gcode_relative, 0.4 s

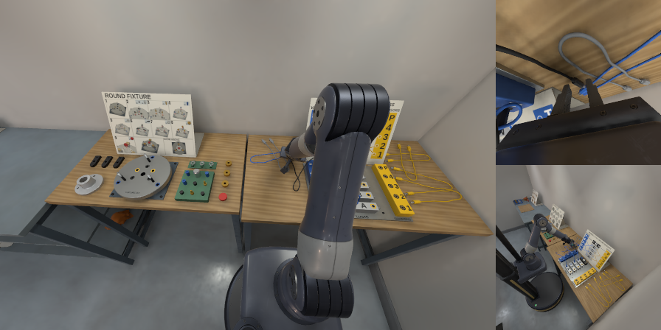R 595 -24 25, 56 -13 -82, 22 98 -1, 30. Base. Camera 17 158 662, 63 4 -78, 6 -100 0

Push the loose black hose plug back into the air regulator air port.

G91 G1 X1.8 Y0.0 Z-8.1
